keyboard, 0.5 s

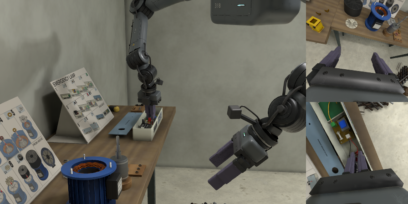R -18 483 1755, 5 96 26, 92 6 -40, 11. L 140 371 859, -70 69 19, 16 -11 98, 94. Base. Camera 1383, 0 23 97, 100 2 0

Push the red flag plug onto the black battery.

R> a4 r1 w7 i12 q12 l7 x10
